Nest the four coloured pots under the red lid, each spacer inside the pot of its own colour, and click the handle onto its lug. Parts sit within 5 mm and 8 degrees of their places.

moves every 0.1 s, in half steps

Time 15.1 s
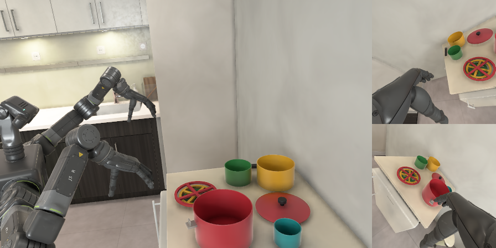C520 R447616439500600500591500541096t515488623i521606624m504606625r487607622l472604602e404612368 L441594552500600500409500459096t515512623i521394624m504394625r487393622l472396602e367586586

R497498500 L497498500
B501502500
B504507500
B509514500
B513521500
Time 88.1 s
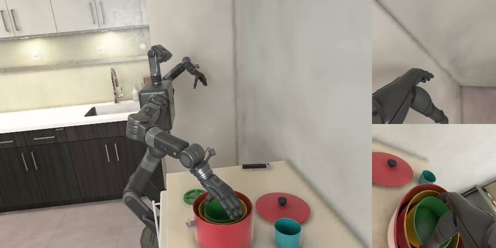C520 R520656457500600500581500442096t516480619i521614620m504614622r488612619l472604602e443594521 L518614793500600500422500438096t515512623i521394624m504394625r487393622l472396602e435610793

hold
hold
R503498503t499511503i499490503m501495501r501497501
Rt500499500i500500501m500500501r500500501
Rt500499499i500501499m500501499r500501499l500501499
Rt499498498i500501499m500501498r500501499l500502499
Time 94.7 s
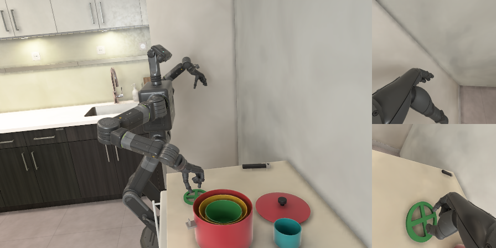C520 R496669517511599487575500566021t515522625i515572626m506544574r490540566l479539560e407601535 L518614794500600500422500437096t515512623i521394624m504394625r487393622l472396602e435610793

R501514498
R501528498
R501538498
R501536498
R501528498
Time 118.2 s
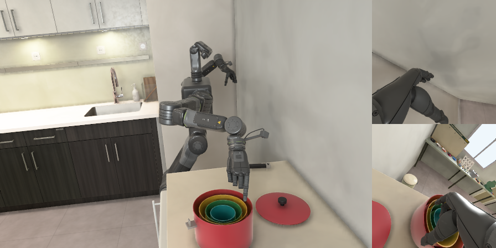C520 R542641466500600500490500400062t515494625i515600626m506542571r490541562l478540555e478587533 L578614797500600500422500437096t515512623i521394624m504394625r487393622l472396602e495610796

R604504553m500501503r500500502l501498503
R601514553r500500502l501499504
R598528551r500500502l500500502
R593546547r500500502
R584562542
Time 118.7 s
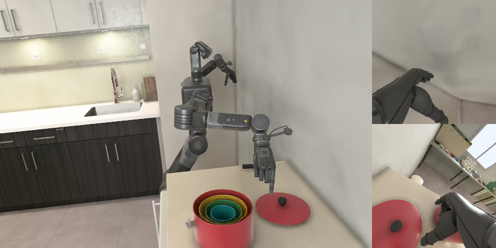C520 R565645478501600500490500400063t515494625i515599626m506543574r490541565l479539559e494591527 L578614797500600500422500438096t515512623i521394624m504394625r487393622l472396602e495610796

R572564538500502500500
R562558532
R545544524
R530528517
R515514507
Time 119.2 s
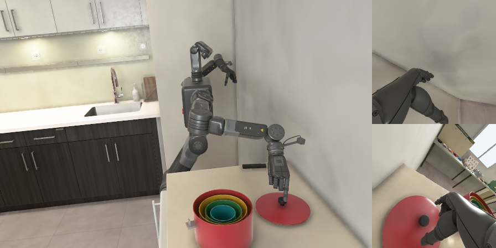C520 R581660486500600500489500401063t515494625i515599626m506543574r490541565l479539559e507596524 L578614797500600500422500438096t515512623i521394624m504394625r487393622l472396602e495610796

R506504502
hold
hold
hold
R503514503502498501500t500505500i500497500
R503528503t500510500i500492500
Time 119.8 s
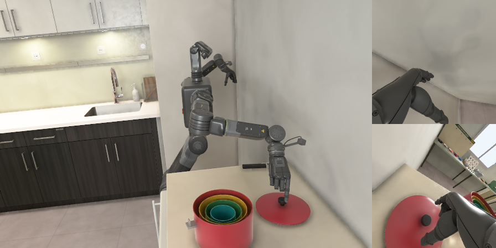C520 R582662486500600500490500401061t515495625i515598626m506543574r490541565l479539559e508596524 L577614797501600500422500437096t515512623i521394624m504394625r487393622l472396602e495610796

R502538501t500510500i500491500
R502536501t500509499i500491499
R500530500t500510499i500491499
R503518500t500505500i500497500
Rt500505500i500495500
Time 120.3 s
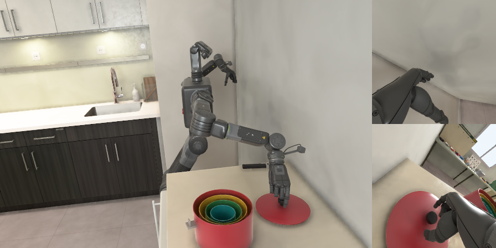C520 R582670486500600501490501400039t515510624i515585625m506543574r490541565l479539559e510598524 L578614797500600500422500438096t515512623i521394624m504394625r487393622l472396602e495610796

R502502501t500501500i500497500
Rt500502500
Rt501508500i501492500m500500498r500500499l500501499
Rt500500501i500499500m500500501r500500501l500500501
Rt500507499i500492499m500500499r499500500l501500500
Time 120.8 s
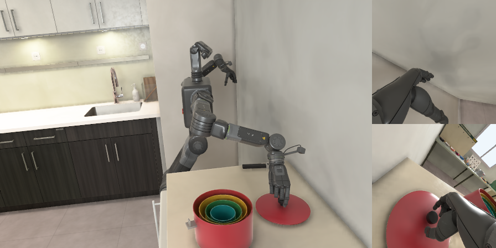C520 R582670486500600500490500400030t515516625i515578625m506543573r490541565l478539559e510598524 L578614797500600500422500438096t515512623i521394624m504394625r487393622l472396602e495610796

Rt500502500i500497500m500500501r500500501l501500501
Rt500504499i500495500
Rt500503500i500496500
Rt500504500i500496500
Ri500496500
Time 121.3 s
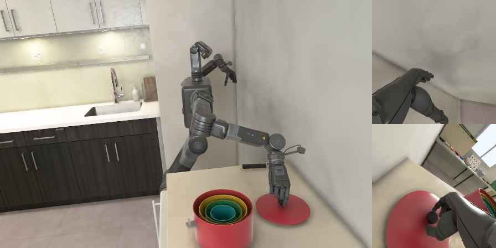C520 R582670486500600500490500400023t515520624i515572625m506543574r490541566l479539560e510598524 L578614797500600500422500437096t515512623i521394624m504394625r487393622l472396602e495610796

Rt500504500i500496500
Rt500504500i500496500
Rt500504500i500501500
Rt500504500
Rt500504499i500495499
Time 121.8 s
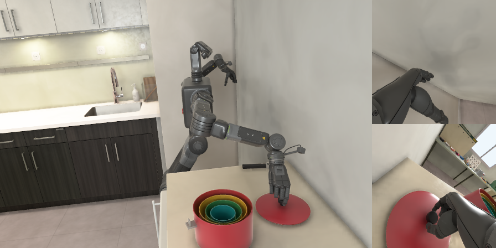C520 R582670486500600500490500400017t515525624i515571625m506543574r490541566l479539560e510598524 L578614797500600500422500437096t515512623i521394624m504394625r487393622l472396602e495610796

Rt501514496i502483496m500500498r500500498l500500498
Rt502524492i504474491m500500497r500500497
Rt502526491i504473491m500500497l500500497
Rt502527491m500500497r499500497
Rm500500497r499500497l501500497
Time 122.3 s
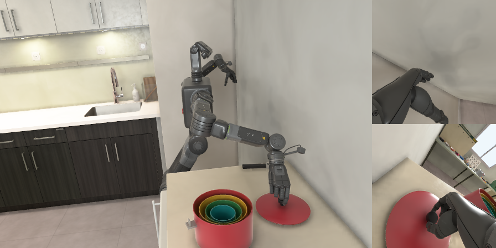C520 R582670486500600500490500400014t516527624i517567625m506543570r490541562l479539557e510598524 L578614797500600500422500437096t515512623i521394624m504394625r487393622l472396602e495610796

Rm500500497
Rm500500497r500500497l501501498
Rm500500497l500500498
hold
Rt503526491m500500497r500501497l500500498
hold
